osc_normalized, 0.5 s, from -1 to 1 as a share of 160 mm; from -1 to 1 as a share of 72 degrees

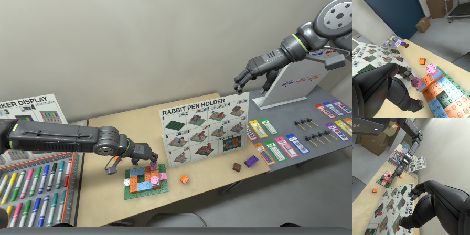R 448 -218 422, 0 0 -100, 6 100 0, 51, tips 13 8 105, 20 71 105, 6 71 105, -8 34 55, -18 33 50. L 341 127 137, -2 9 -100, -18 98 9, 54, tips 13 -7 104, 20 -72 105, 6 -75 106, -8 -34 55, -18 -32 50. Base. Head 0 52. Camera 129 0 700, 62 0 -78, 0 -100 0

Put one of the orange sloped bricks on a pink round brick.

[0.000, 0.000, 0.000, 0.000, 0.000, 0.000, -0.28, 0.000, 0.000, 0.000, 0.000, 0.000, 0.000, 0.000, 0.000, 0.000, 0.000, 0.000, 0.000, 0.000, 0.000, 0.000, -0.099, -0.575, -0.212, -0.030, -0.014, 0.289, -0.29, 0.000, 0.000, 0.000, 0.000, 0.000, 0.000, -0.002, 0.007, -0.002, 0.000, 0.000, 0.000, 0.000, 0.000, 0.000, 0.000, 0.000, 0.000, 0.000, 0.000]
